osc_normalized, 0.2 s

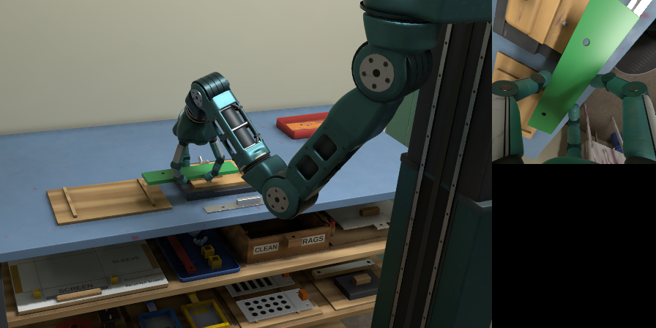R 260 -426 89, -1 -5 -100, 0 100 -5, 58, tips 0 -44 153, 29 17 151, -29 17 151. Base. Camera 772 859 772, -41 -81 -43, -91 42 7

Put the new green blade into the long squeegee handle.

[0.000, 0.000, 0.000, 0.000, 0.000, 0.000, 0.42, 0.000, 0.000, 0.000, 0.000, 0.000, 0.000, 0.000, 0.000, 0.000, -0.309, 0.001, -0.008]
